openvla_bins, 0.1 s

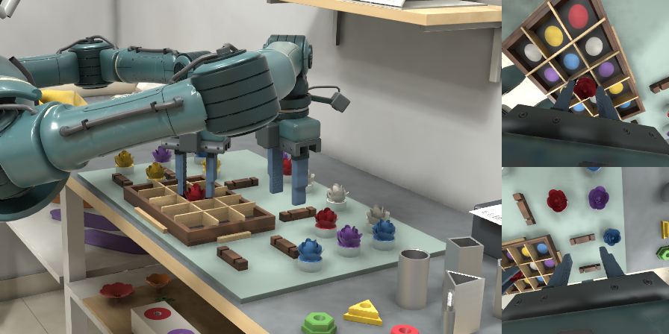R 56 36 1281, 1 95 31, 51 26 -82, 52. L -95 37 1458, -2 96 29, 97 9 -23, 40. Base. Camera 514, 2 -96 -29

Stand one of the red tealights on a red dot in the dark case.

128 128 128 128 128 128 120 128 128 128 128 128 128 117 128 128 128
